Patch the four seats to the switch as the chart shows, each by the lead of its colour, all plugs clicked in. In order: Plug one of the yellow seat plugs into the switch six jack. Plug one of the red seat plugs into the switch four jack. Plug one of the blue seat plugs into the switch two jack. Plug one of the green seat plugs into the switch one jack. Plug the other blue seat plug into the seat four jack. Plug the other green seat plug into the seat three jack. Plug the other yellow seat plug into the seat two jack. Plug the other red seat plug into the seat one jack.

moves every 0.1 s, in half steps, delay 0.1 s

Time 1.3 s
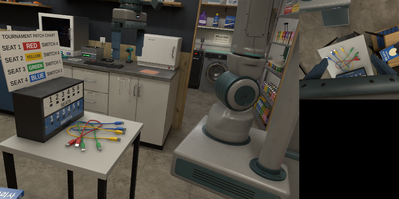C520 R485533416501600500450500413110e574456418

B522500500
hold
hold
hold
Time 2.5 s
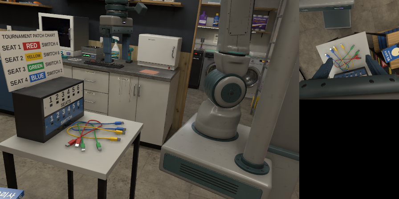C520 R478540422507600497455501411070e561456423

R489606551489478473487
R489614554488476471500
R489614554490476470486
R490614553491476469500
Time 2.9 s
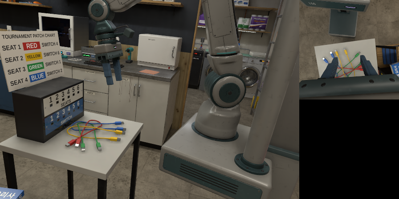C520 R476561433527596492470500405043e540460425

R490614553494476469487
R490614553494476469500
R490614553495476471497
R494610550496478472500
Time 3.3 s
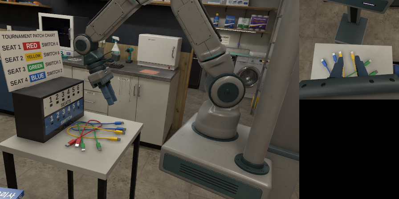C520 R474585444549587493486500401026e514474430

R500604546498480474500
R507586535500484480500
R512568526500488487500
R514544515501494494500
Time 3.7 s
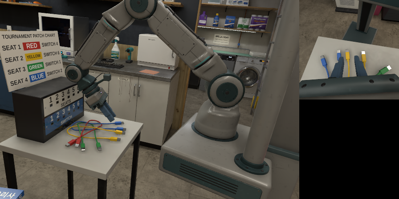C520 R474604452563578499499500400026e496492435

R513524507500498497500
R508510501
hold
hold
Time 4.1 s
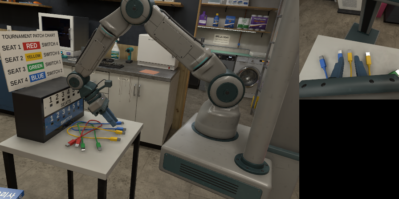C520 R477609453565576500501500400026e492496436

hold
R507514499500500497496
R512528499
R512538499500498497500
R509536498500498497500
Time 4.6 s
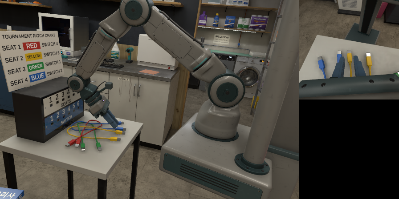C520 R478612453566575501501500400022e491498436

R510528500
R510518500
R508510501
R507508499500500500478
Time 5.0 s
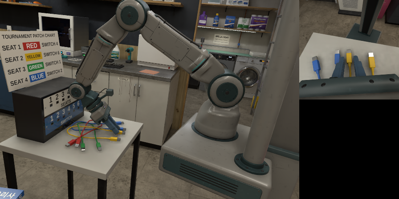C520 R480618453567574501502500400022e489501436

hold
hold
hold
hold
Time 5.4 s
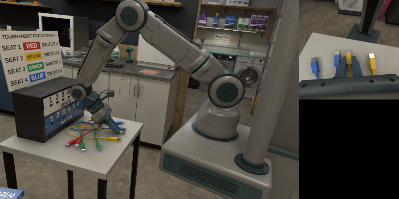C520 R481619453567574501502500400013e489502436

R500492500
R498482501500494500500
R494472505501484502500
R489468509500470500500
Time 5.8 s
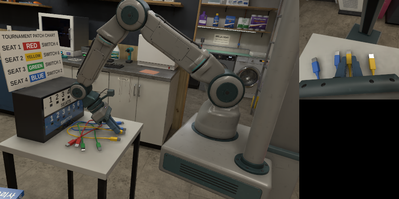C520 R481617453567574502503500400013e489501436

R480472513500456500500
R474480515500444500500
R471486518500434500500
R471490518500430500500
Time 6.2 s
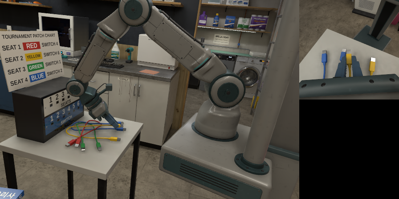C520 R477612455563575520531500405013e491497431

R471492518500430500500e511482456
R469492519501430502500
R469492519503430500500
R471492518501432502500
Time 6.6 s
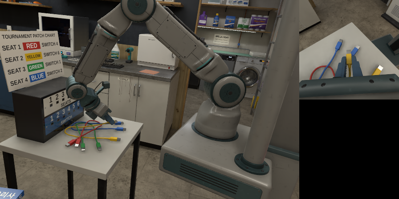C520 R471610459546575548572500431013e493493423

R471494518500432500500
R471494518500430500500
R471494518500430500500
R471492518501430502500
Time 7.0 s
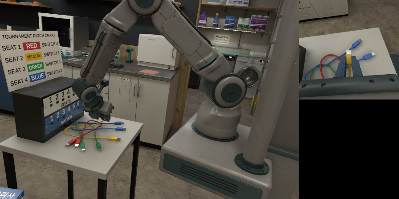C520 R464609463515574565598500478013e499487416

R470492520501432502500
R469492519501432502500
R473492518500436500500
R477494516500438500500e515484513
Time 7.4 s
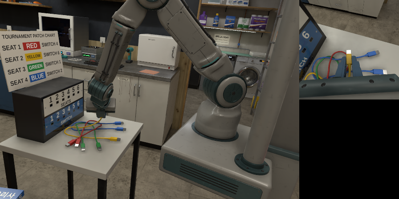C520 R458607467486574566598500520013e502484413

R477494516500440500500e517478568
R472494516500436500500e524476613
R467490520501432502500e531478625
R466490518501430502500e534484620
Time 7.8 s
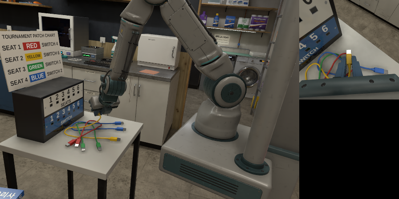C520 R454606470461575554581499559013e506480424

R469490516498438501500e534492610
R475494514498452501500e536498609
R479496512501464502500e543508618
R480498510501470502500e551518625
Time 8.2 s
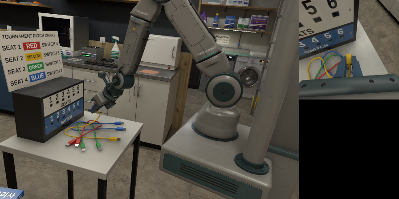C520 R448605473443575533550500587013e512478446

R475496514501472502500e552524619
R468498514500472503500e544530605
R467500513498478501500e531530580
R473502511498488501500e514524547
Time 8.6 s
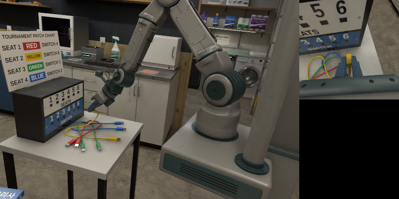C520 R444605475437575522532499595013e521482468

R482500506e504514522
hold
hold
hold
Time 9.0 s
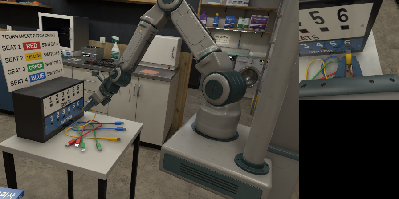C520 R440606476436574518527500596013e523486474

R498500501
R488500501503498500500
R478500504503496500500
R474500505
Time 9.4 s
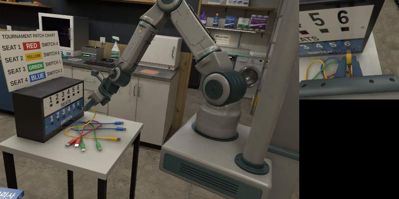C520 R438606477435574518526499597013e522486474

R473500508
R475500507503500500500
R481502505504500499500
R484502505507500499500
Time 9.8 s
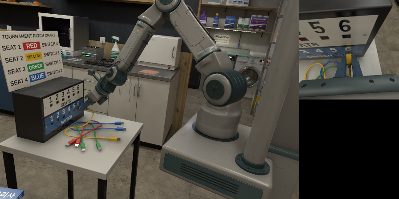C520 R435605477436575518525499597013e520487473

R482502506
R479502506500498503500
R479502506491498505500
hold
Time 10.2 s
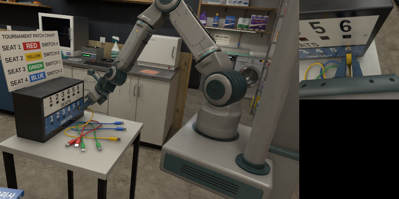C520 R435605477436575517525499597013e520486472

R479502506496500505500
R479502506502500503500
R479502506504500502500
hold
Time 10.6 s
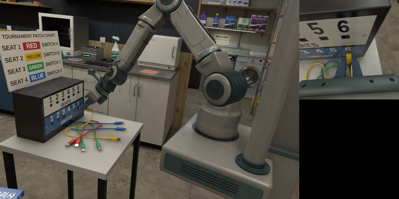C520 R435605477436575516524500597013e521487474

R479502506502500503500
hold
hold
hold
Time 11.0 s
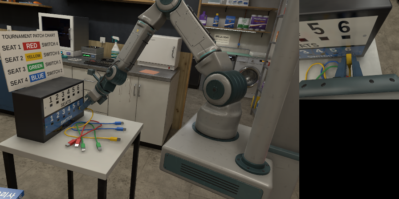C520 R435605477436575516524500597013e520487473

R479498506
R479496506
R479494506
R479492506504500505500
R478490504
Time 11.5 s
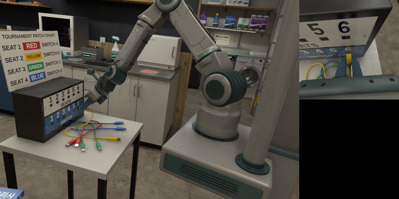C520 R435605477437576516524500597013e520486473

hold
hold
hold
hold
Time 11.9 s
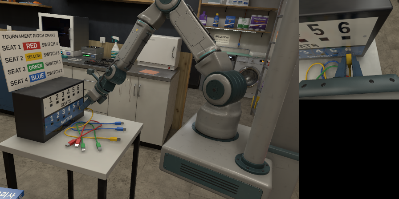C520 R435605477437576516525500597013e520486472

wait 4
R478494507
R478498507
R478504507
R478508507
R478512507
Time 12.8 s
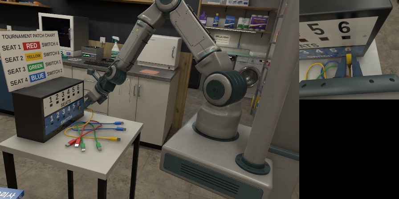C520 R435605477436575516525500597013e520487473

R478514507
hold
R481514507
hold
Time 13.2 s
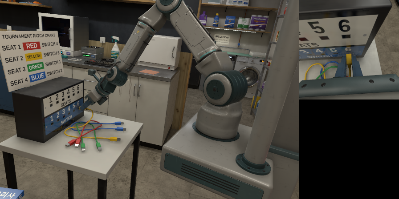C520 R435605478435574517524499597013e520488475

hold
hold
hold
hold
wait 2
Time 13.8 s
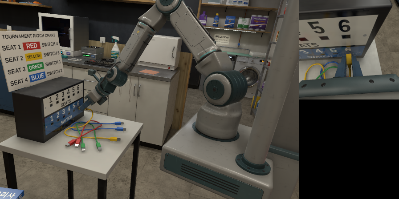C520 R435605478434574517524499597013e520488475

R482512506498500501500
R482508506497500502500
R482506506496500505500
R485502504496502505500
R484502505501502507500
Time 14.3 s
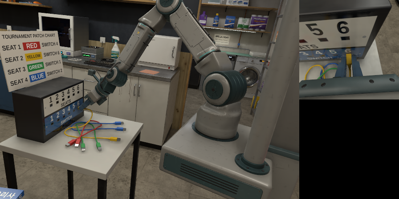C520 R434606478433573516524501597013e521489477

R484500505505500506500
R482500506508500507500
R481500507508500504500
hold
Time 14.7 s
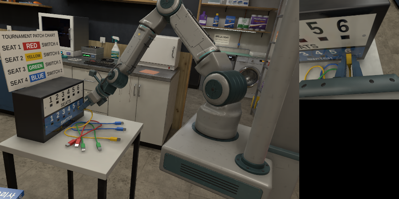C520 R434606478431570517525501597013e522491479

R481498507502498499500
R479498506499500498500
R481498507499500498500
hold
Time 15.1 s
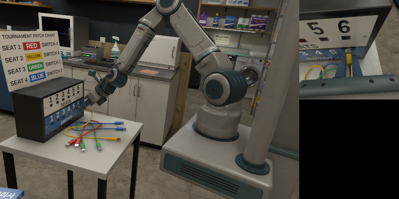C520 R434606478433572517525500597013e521490477

hold
hold
R490500503501500502500
R497500500500500500500e505502506
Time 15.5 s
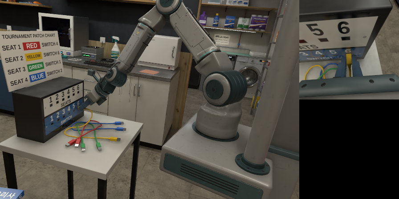C520 R434606478434573517525500597013e521489477

R500500500e509504511
R500498500500500500511e508506514
R502492499e509500508
R503486498e512492503
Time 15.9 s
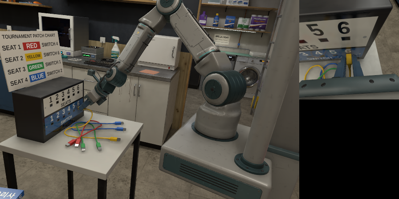C520 R434605478434573517525500597024e522489478

R514478495500498500500e524486502
R521472489499494498500e534480502
R527472476499484496500e541478504
R526476462500472493500e539480505
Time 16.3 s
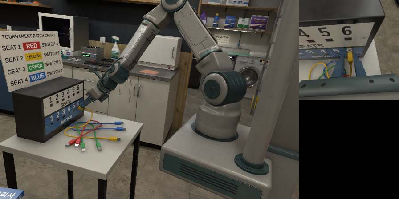C520 R437601476434573515522500597024e527487479

R520490447499456488500e530492512
R513502435499444486497e514500512
R506512430501436484500e492502499
R504516426503434485500e472498476
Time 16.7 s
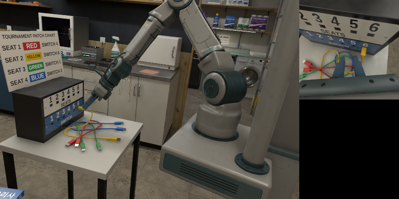C520 R441599465439579494490500600021e532484480

R503516425505432486500e455492454
R503518425505432486500e444490440
R500514424504432489500e437494435
R501516426505432491500e437500435
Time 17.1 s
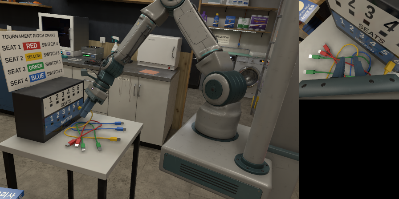C520 R441603448457585469441500581021e521483469

R501518429502436496500e444510447
R500522432498442501500e449520464
R498526441491454507500e460532498
R496526452483468511500
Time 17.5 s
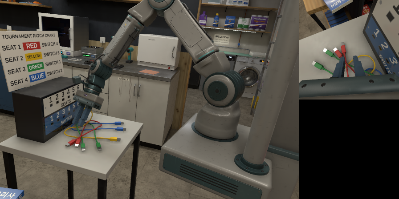C520 R441606435472585456415500553021e513485462

R495522471480482510500
R496516485483492508500
R498508491491498505500
hold
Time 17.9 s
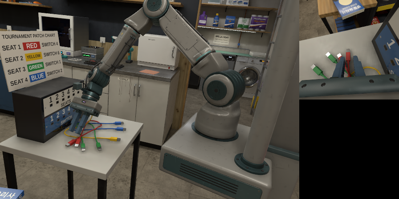C520 R441611430473578443410500543021e509493469

hold
hold
R493510488497504502500
R488520474494508502500
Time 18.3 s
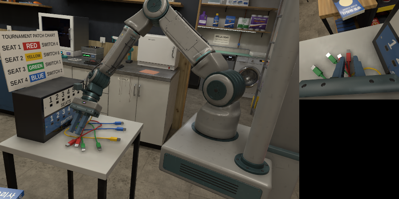C520 R440611429473577443410500543021e509494471

R484528467494508502500
R486526468497504502500
R489524476497502502500
R492518486498502501500
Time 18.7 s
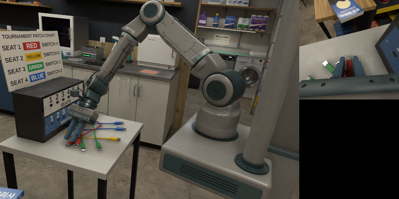C520 R438616423469575441412500547021e507500474

R493514498500506500500
R489506506500512500500
R484504515500522500500
R480500520500528500500
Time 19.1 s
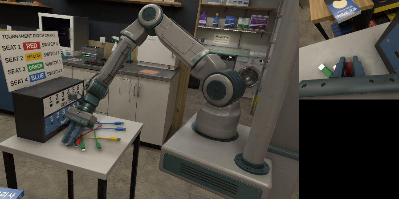C520 R436619423465574443415500552021e505503475

R479500522500530500500
R479498519500528500500
R485500514500520500500
R493500508500510500503
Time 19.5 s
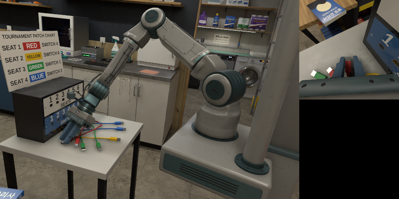C520 R431619426455574451426500568021e508506481

R502500499
R508500497
hold
hold
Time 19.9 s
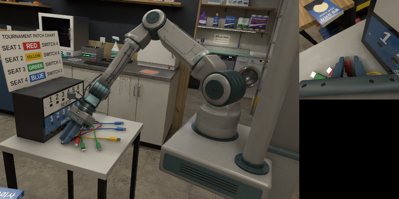C520 R432619427454575452428500570024e510507483

hold
hold
hold
R510502503508496494496
R515504506514492489500
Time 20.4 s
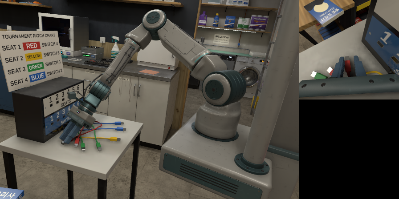C520 R432619427454574452428500570024e510507483

R515500506513492490500
R512500509508496494480
R510500510
hold
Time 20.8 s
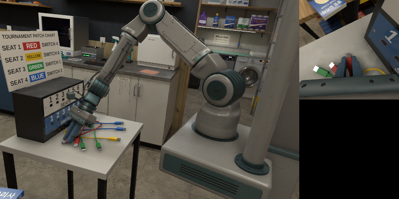C520 R435619428460580456425500566013e506499472

R501492502500502500500
R501480504500506500500
R504470515500516500500
R505466526502528499500
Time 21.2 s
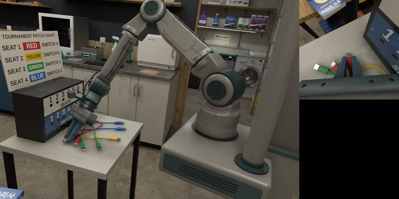C520 R435617429460581457426499567013e507497471

R506466541504544495500
R508470549504556492500
R508476557505562491500
R509480561504566489500
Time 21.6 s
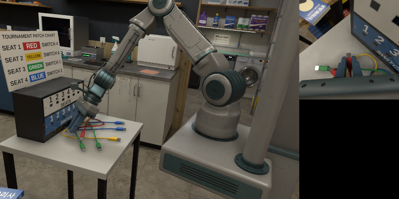C520 R436611436452583471448500585013e515492474

R508482562503568490500
R508484559501568492500
R504486560501564494500
R499488554502556499500
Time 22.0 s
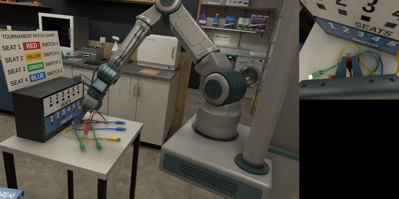C520 R438607448450587496492500600013e521490478

R490494543503542508500
R484498532505530519500
R482502522506516524500
R483502511506506524500
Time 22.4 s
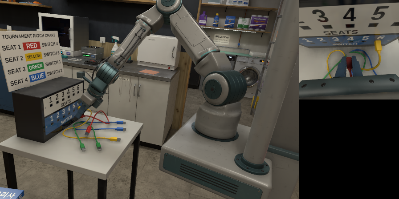C520 R437606458448584513524499597013e521492480

R490500503504500515500
R496500501501500507500
hold
hold
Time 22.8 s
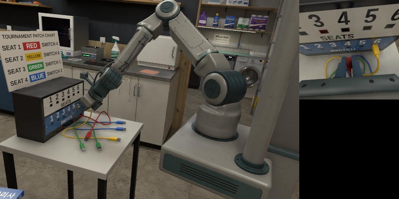C520 R434606459439577517527500596013e521497485

hold
R491500502
R473500508
R463500511
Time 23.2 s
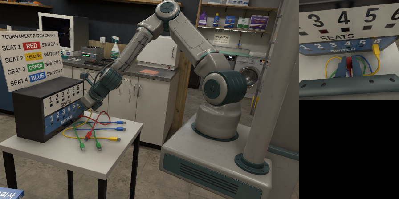C520 R434606459439577517527500596013e521498486

R467500510
R475498507503500500500
R475502507507500502500
R486502505508500504500
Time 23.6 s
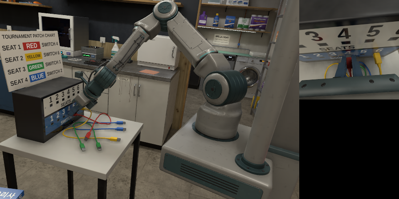C520 R428606461439578517527500596013e518498484

R485502504508500507500
R484502505503500508500
R482502506496500511500
R479502506491500507500
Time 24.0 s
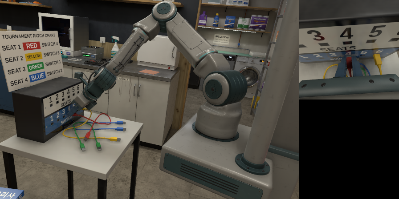C520 R428606461437576520527497596013e518499484

R484500505491500502500
R482500506498500497500
R482500506503500498500
R482500506506500498500
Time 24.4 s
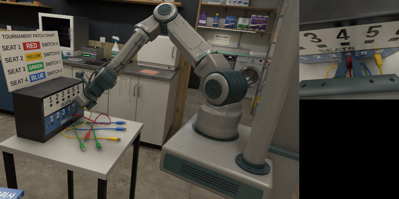C520 R428606461437576516527502596013e519500485

hold
hold
R492500503501500502500
R500500500
